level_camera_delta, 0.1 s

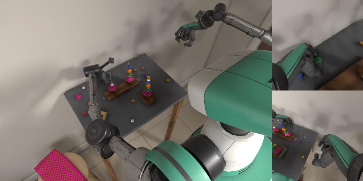R 224 633 751, -26 90 -34, -58 14 80, 17, tips 17 24 106, 17 69 108, 7 44 74, -10 40 66, -21 39 60. L -178 838 697, 33 94 3, 43 -13 -89, 19, tips 17 -23 106, 17 -71 107, 6 -43 74, -10 -40 66, -21 -39 59. Base. Camera 841, -1 81 59, 100 1 0

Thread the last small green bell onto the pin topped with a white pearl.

R500500500500500500499t500500500i499500500m500500500r500500500l500500500 L501504500500500500495t501497500i500505500m500500500r500500500l500500500 B500500500
